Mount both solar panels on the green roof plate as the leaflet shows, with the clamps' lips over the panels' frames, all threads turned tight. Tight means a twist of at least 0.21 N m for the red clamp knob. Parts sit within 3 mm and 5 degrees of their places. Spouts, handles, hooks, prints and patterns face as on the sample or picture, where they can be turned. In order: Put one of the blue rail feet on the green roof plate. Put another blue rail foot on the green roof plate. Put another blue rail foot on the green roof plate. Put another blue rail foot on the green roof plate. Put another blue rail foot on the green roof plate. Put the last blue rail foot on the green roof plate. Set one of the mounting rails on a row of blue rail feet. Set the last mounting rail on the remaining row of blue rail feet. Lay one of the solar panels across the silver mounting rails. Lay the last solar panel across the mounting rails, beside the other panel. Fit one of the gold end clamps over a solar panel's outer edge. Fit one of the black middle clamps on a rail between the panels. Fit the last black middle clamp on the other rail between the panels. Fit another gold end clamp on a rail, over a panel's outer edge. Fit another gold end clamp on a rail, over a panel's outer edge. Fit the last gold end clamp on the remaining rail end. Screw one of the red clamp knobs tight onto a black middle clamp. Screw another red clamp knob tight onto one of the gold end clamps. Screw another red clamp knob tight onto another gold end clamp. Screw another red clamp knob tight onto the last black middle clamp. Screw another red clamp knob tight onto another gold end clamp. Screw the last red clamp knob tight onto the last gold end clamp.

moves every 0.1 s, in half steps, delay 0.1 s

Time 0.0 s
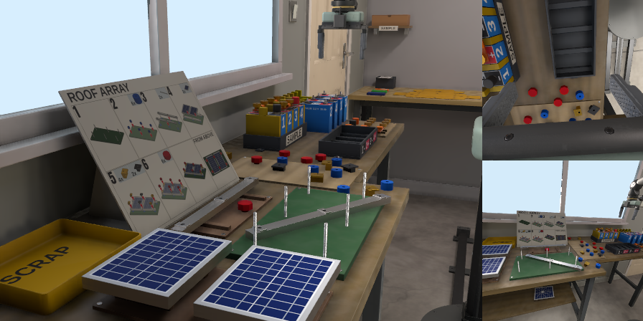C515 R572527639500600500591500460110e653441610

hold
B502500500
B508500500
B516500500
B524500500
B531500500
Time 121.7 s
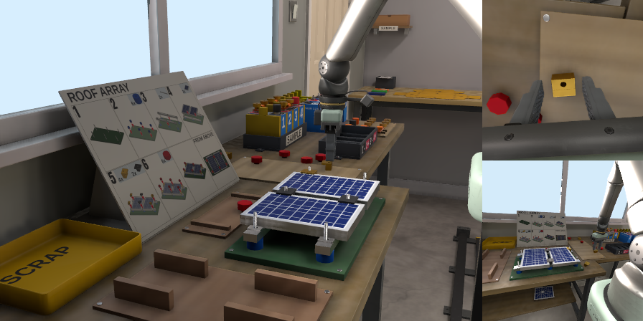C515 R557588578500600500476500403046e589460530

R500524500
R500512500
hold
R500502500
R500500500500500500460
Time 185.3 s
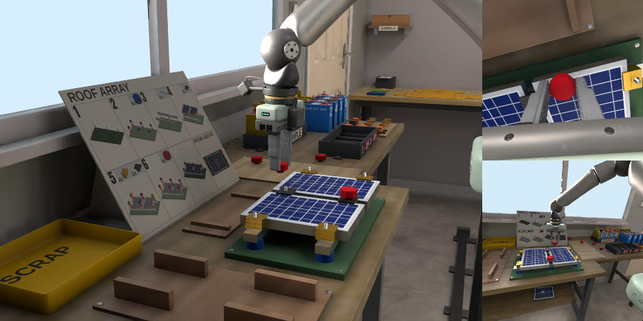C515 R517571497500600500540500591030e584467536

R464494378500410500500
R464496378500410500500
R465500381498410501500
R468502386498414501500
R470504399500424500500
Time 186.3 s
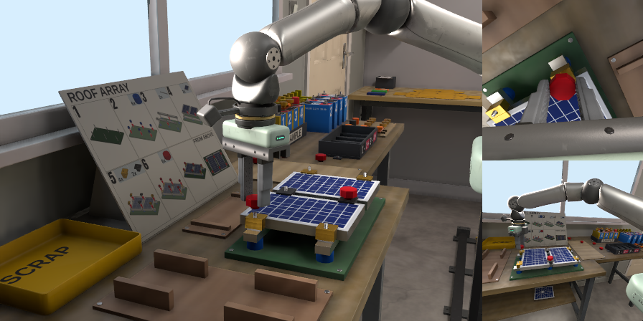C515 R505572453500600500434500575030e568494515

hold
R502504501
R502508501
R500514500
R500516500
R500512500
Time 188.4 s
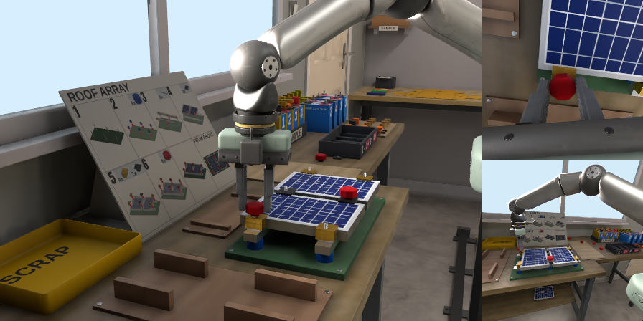C515 R505575453500600500592500460030e575486502

R500504500500618500500
R500504500500616500500
R500502500500618500500
R500502500501618498500
R500502500500618500500e508498481
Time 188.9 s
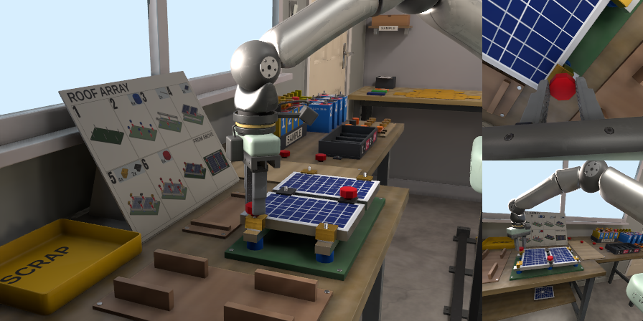C515 R505575453500600500504500400030e578485495

R500502500500618500500
R500504500500618500500
R500504500500616500500
R500504500500616500500
R500504500500618500500
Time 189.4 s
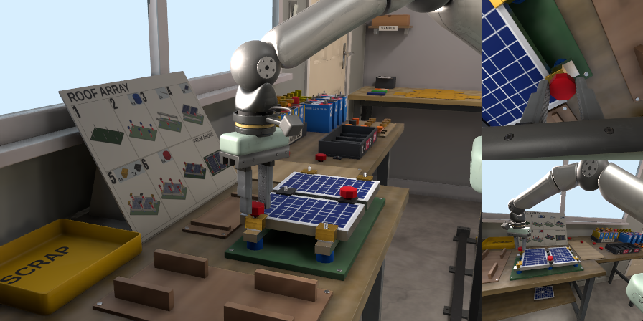C515 R505576453500600500412500452030e581484489

R500504500500618500500
R500502500500618500500
R500504500500618500500
R500502500500612500500
R500502500501586498500
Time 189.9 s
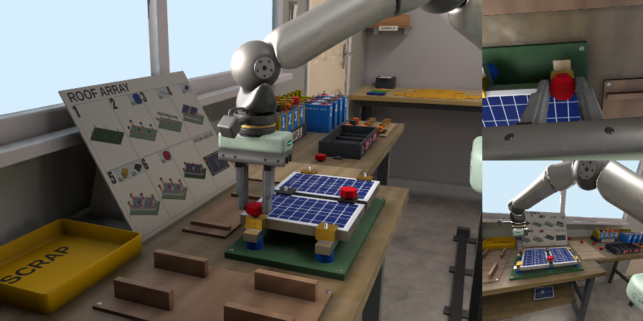C515 R505576453500600500424500565030e585485482

R500502500501558498500e502506494
R500502500500544500500
R502504501500542500500
R502504501500542500500e511512470
R502504501500532500500e518520455
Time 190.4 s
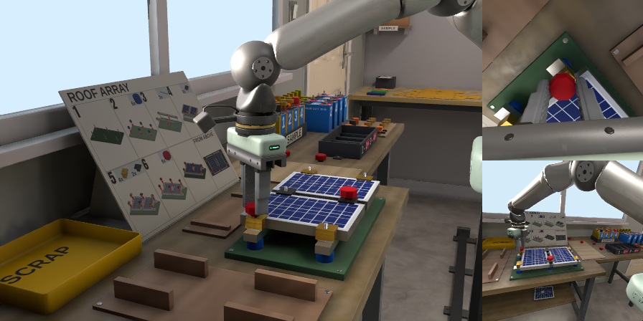C515 R505576453500600500458500591030e587487478

R502502501500516500500
hold
hold
R500502500500498500510
R500502500500498500507
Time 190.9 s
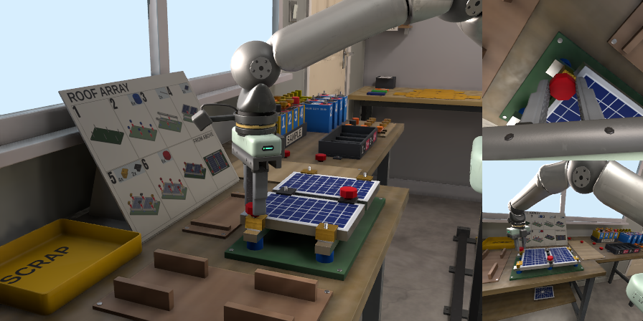C515 R505576453500600500469500595031e588489475

R500502500
hold
R500500500500478500519
R500502500500432500500
R500502500500396500500
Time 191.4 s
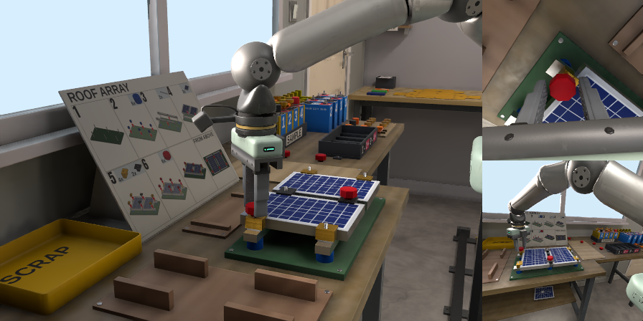C515 R505576453500600500456500590054e588488476

R500500500500382500500
R500500500500380500500
R500500500501382498500
R500500500500382500500
R500500500500382500500
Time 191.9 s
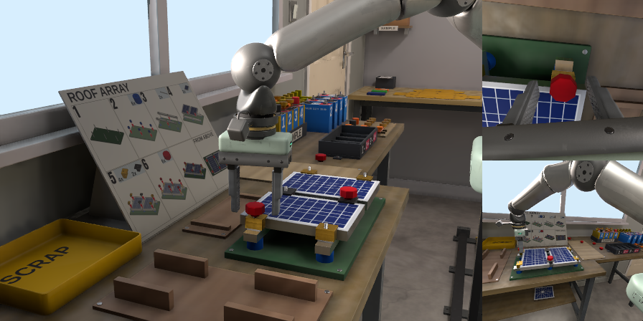C515 R505576453500600500400500501056e585486482

R500498500500382500500
R498500499500382500500
R500500500500382500500
R500500500501382498500
R500500500501382498500
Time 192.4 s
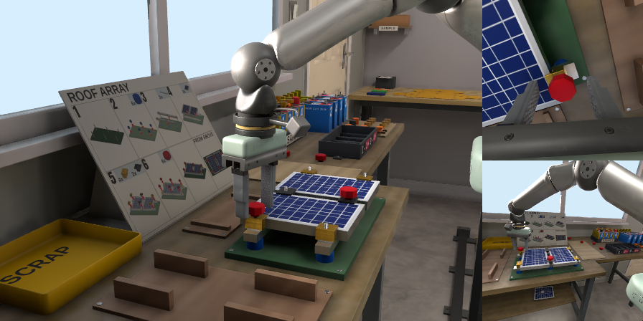C515 R505576453500600500466500406056e582485488

R500502500500382500500
R500500500498382499500
R500500500500382500500
R499500502500382500500
R502500501500382500500
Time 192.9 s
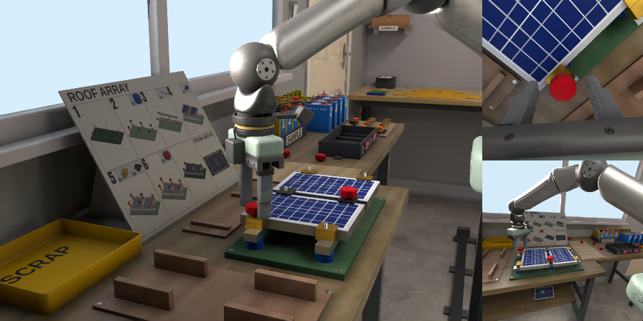C515 R505576453500600500562500421056e578485495

R500500500500382500500
R501500498500382500500
R500500500500382500500
R499500502500382500500
R500500500500382500500
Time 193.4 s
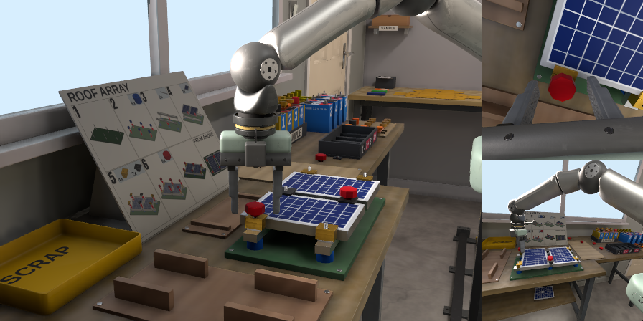C515 R505576453500600500598500521056e575486501

R500500500500382500500
R500500500500382500500
R500502500500382500500
R500500500498382499500e485514527
R500500500498382499500
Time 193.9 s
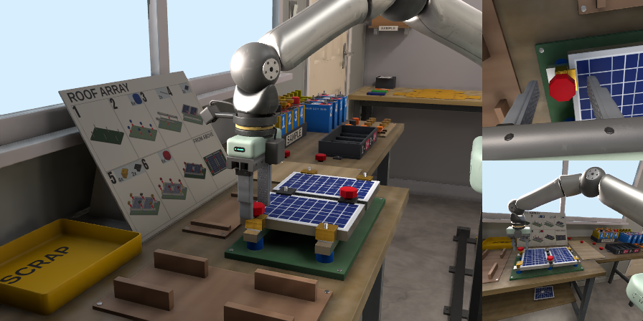C515 R505576453500600500523500597056e572489507

R499500502500404500460
R501500498500450500460
R500500500500486500463
R500500500
R500500500500524500500
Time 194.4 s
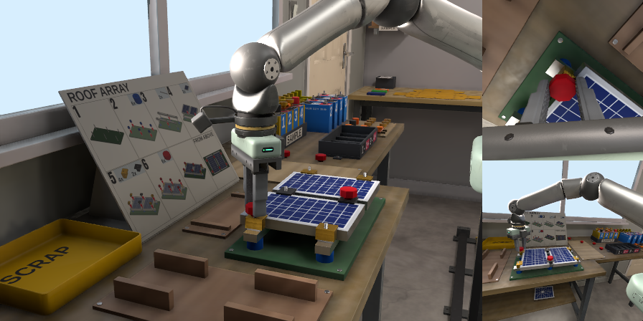C515 R505576453500600500468500595030e571491509

R500500500500570500500
R500500500500606500500
R500500500500618500500
R500500500500618500500
R500500500500618500500
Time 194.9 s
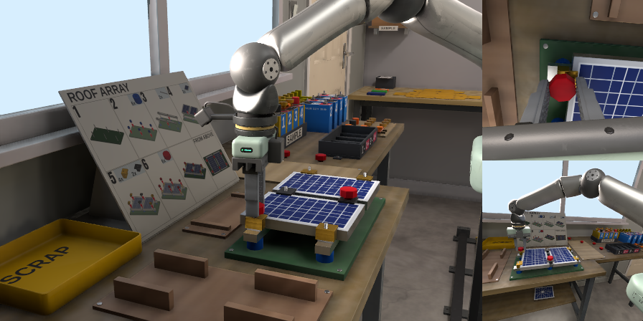C515 R505576453500600500546500589030e573488504

R500500500500618500500e510492482
R500500500500618500500
R500500500500618500500
R500500500502618501500
R500500500500618500500
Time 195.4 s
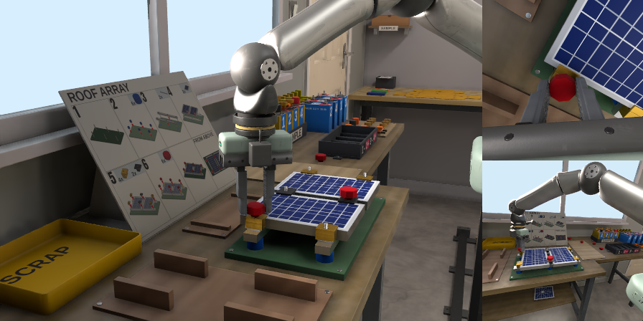C515 R505576453500600500600500498030e577486498

R500500500500620500500
R500500500501618498500
R500500500501618498500
R500500500500618500500
R500500500500618500500
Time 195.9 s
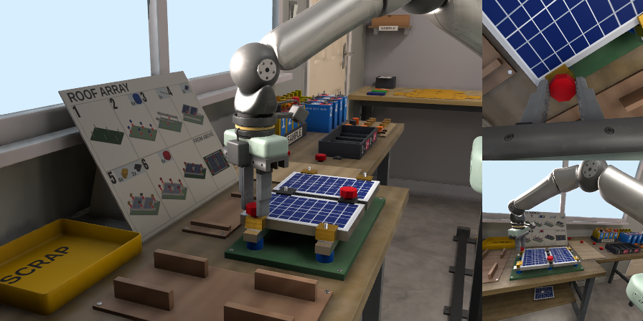C515 R505576453500600500541500409030e580485491

R500500500500620500500e508500481
R500500500500618500500
R500500500500618500500
R500500500500618500500
R500500500500618500500
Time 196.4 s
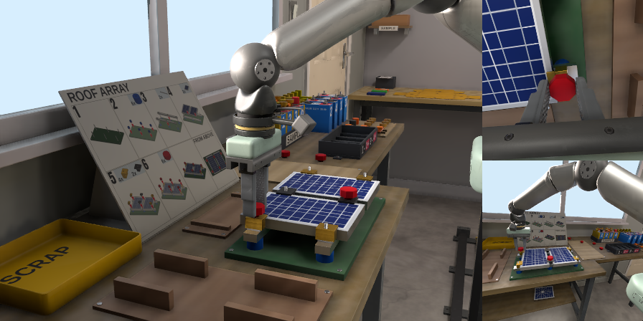C515 R505576453500600500436500423030e583485486

R500500500500618500500
R500500500500620500500
R500500500500618500500
R500500500501618498500
R500500500501618498500
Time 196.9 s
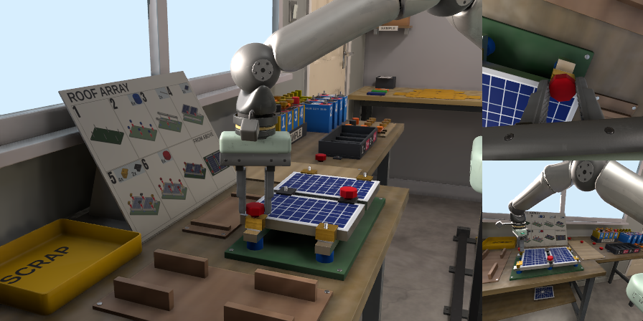C515 R505576453500600500403500524030e586487479

R500500500501618498500
R500500500500618500500
R500500500500596500500
R500500500500550500500
hold
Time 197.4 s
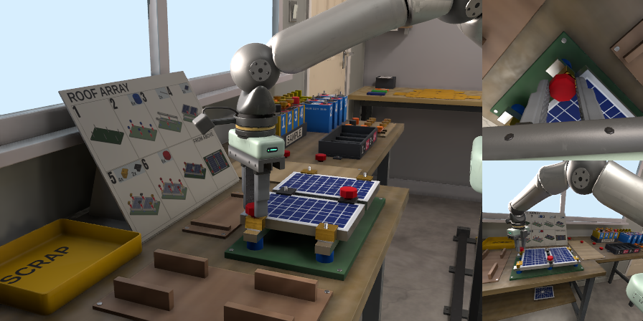C515 R505576453500600500467500594030e588489474

hold
R500500500500500500510
R500500500500500500507
hold
hold
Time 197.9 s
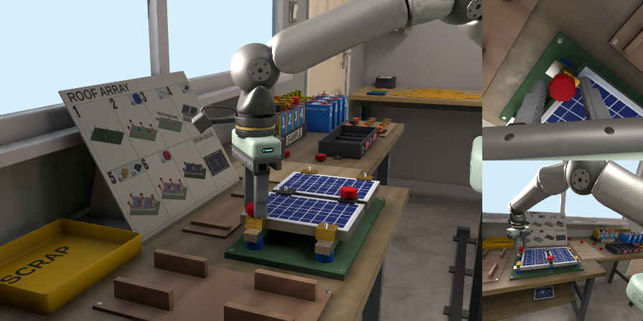C515 R505576453500600500469500595037e588489474

R500500500500494500518
R500500500500454500500
R500500500500408500500
R500500500500386500500
R500500500500382500500
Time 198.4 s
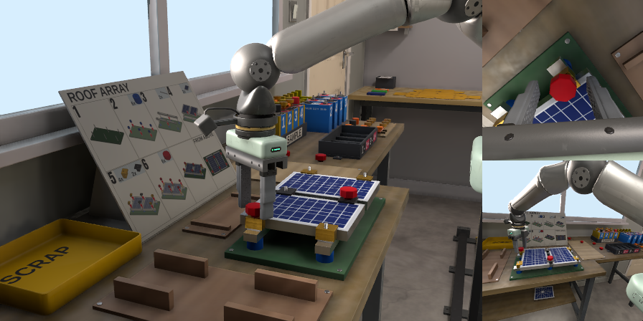C515 R505577453500600500430500571055e587488477

R500500500500382500500
R500500500500382500500
R500500500500382500500
R500500500500382500500
R500500500500382500500
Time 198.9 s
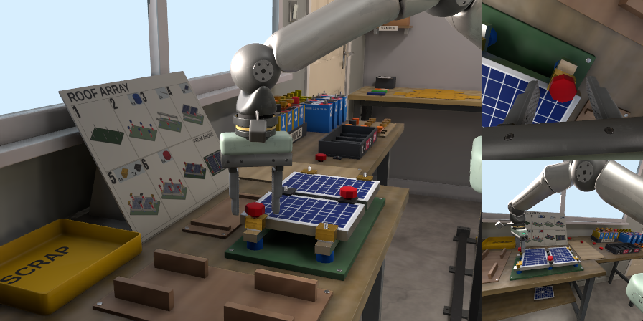C515 R505577453500600500405500468055e584486483

R500500500500382500500
R500500500500382500500e484496533
R500500500500382500500
R499500502500382500500
R500500500501382498500
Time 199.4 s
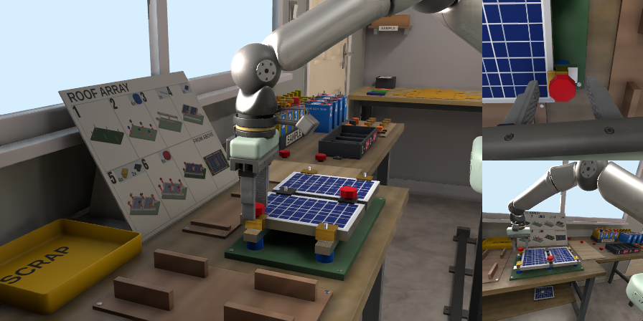C515 R505577453500600500488500401055e581484490

R500500500501382498500
R500500500500382500500
R500500500500382500500
R500500500500382500500
R500500500500382500500
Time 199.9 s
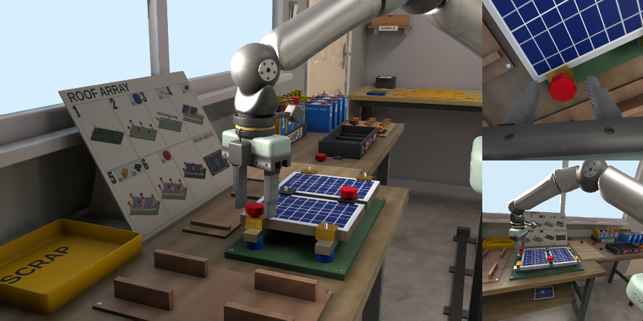C515 R505576453500600500584500446055e577485497

R500500500500382500500
R500500500500382500500
R500500500500382500500
R500500500500382500500
R500500500500382500500
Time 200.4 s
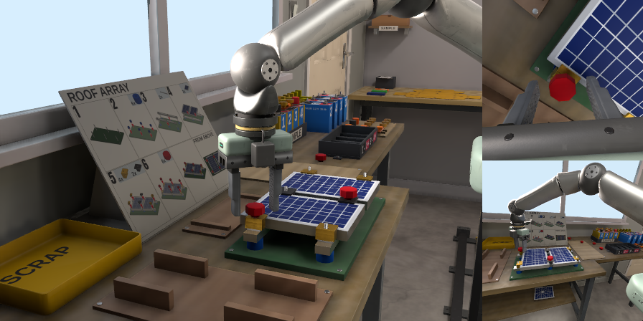C515 R505576453500600500585500553055e574487503

R500500500500382500500
R500500500500382500500
R500500500500382500500
R500500500500388500460e486516525
R500502500500426500460
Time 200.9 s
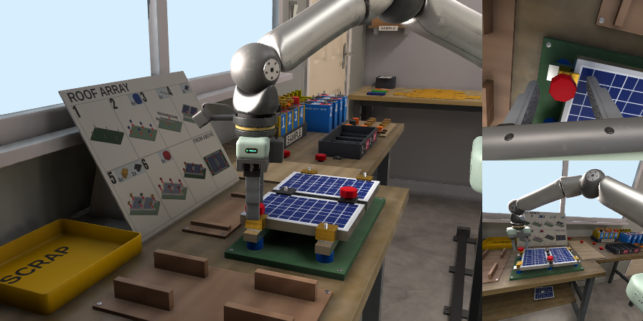C515 R505576453500600500490500600053e571490509

R499500502498472499461
R500500500
R500500500500506500500
R500500500500546500500
R500500500500592500500
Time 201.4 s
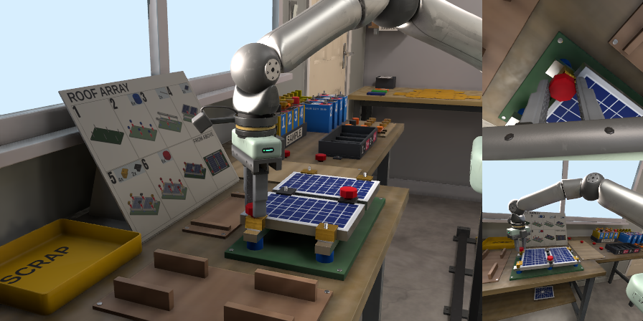C515 R505576453500600500482500598030e571490509

R500500500500614500500
R500500500500618500500
R500500500500618500500
R500500500500618500500
R500500500500620500500
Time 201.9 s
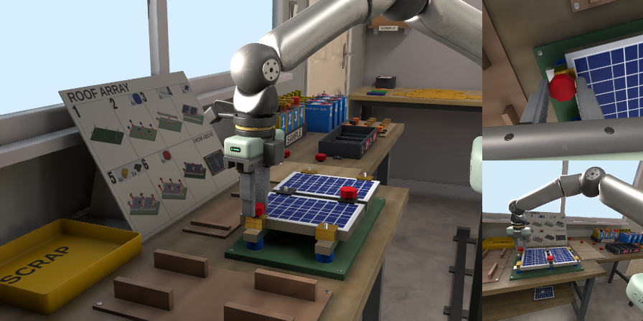C515 R505576453500600500572500569030e574487503

R500500500500620500500
R500500500500618500500
R500500500501618498500
R500500500501618498500
R500500500501618498500
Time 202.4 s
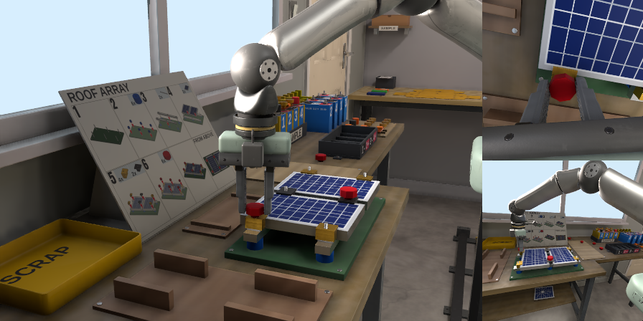C515 R505577453500600500594500465030e578485496

R500500500500618500500e508498481
R500500500500618500500
R500500500500618500500
R500500500501618498500
R500500500501618498500
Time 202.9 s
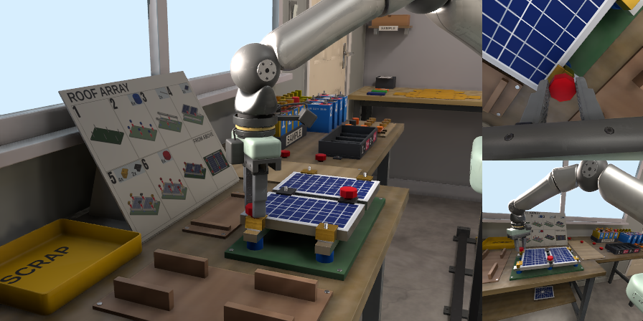C515 R505577453500600500498500400030e581485490

R500500500500618500500
R500500500502618501500
R500500500502620501500
R500500500500620500500
R500500500500618500500
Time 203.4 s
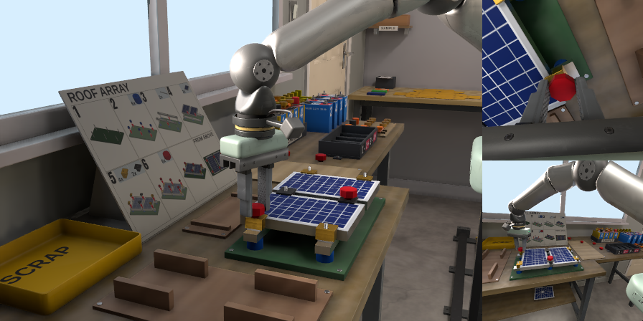C515 R505577453500600500414500449030e584486483

R500500500500618500500
R500500500500618500500
R500500500500618500500
R500500500501618498500
R500500500501618498500
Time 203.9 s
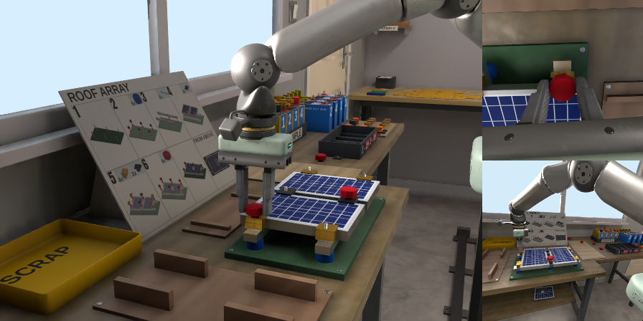C515 R505577453500600499417500555030e587488477

R500500500500614500500
R500500500500574500500
hold
R500500500500504500500
hold
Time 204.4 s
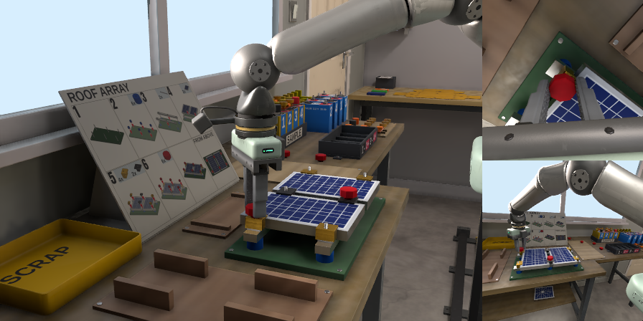C515 R505577453500600500468500595030e589490474

R500500500500500500510
R500500500500500500507
R500500500500494500515
R500500500500454500500
R500500500500410500500
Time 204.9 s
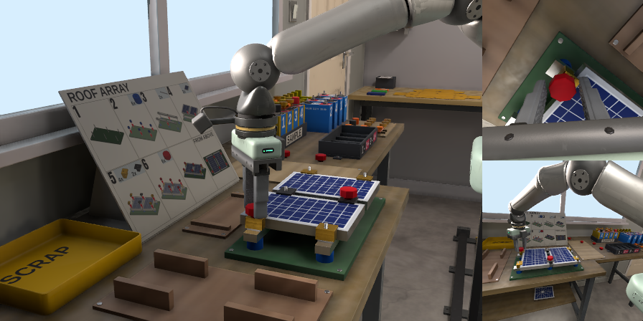C515 R505577453500600500463500593056e588489474

R500500500500388500500
R500500500500382500500
R500500500500382500500
R500500500500382500500
R500500500500382500500e486490531
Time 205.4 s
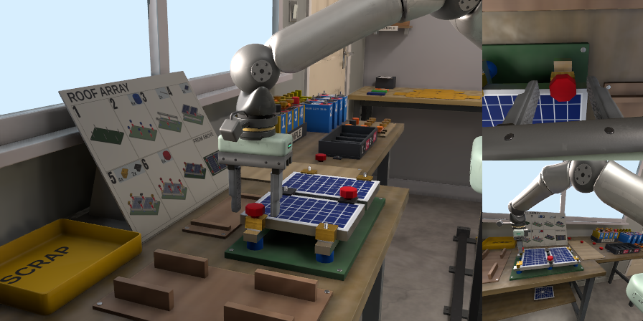C515 R505577453500600500401500512056e585487480

R500500500500382500500
R498498501500382500500
R500500500500382500500
R500500500498382499500
R500500500500382500500
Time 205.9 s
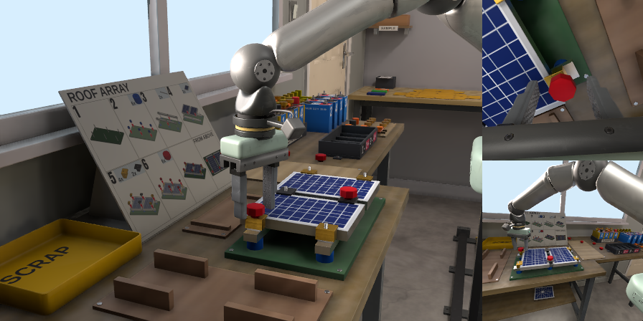C515 R505577453500600500446500416056e582485488

R500500500500382500500
R502500501500382500500
R499500502500382500500
R500500500500380500500
R500502500500382500500
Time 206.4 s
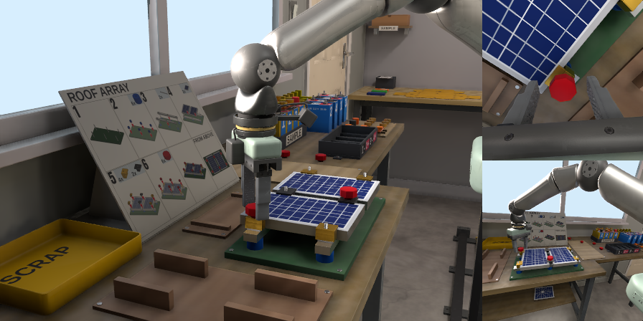C515 R505577453500600500552500415056e579485494

R500502500500382500500
R500500500500382500500
R500500500500382500500
R500500500500382500500
R500500500500382500500
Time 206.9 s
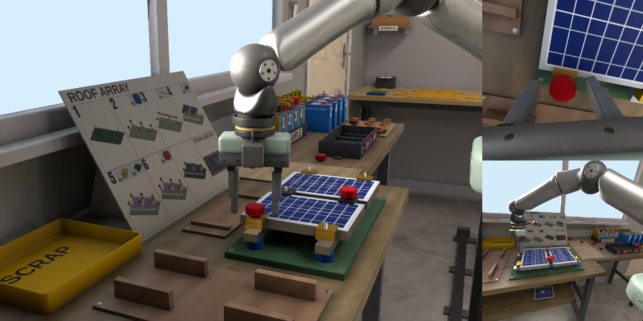C515 R505577453500600500599500510056e575486500

R500500500500382500500
R500500500500382500500
R500500500500382500500e485512527
R500500500500382500500
R500500500500382500500
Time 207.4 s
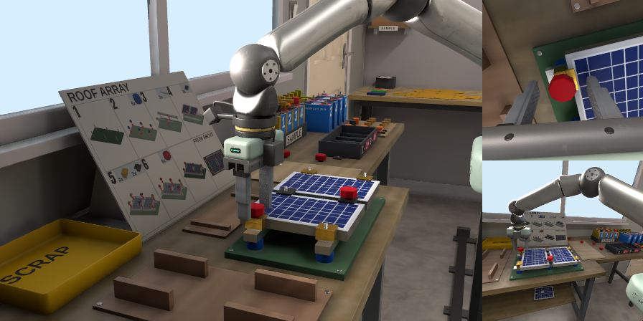C515 R505577454500600500523500597056e572489507

R501500498498388499460
R500500500498426499460
R499500502500472500460
R500500500500496500490
R500500500500506500490
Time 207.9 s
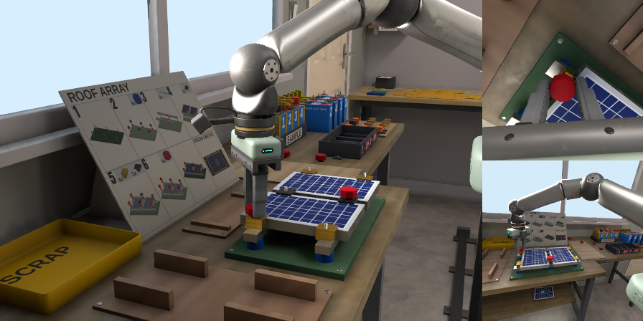C515 R505577453500600500468500595031e570491509

R500500500500546500490
R500502500500592500500
R500502500500614500500
R500500500500618500500
R500500500502618501500
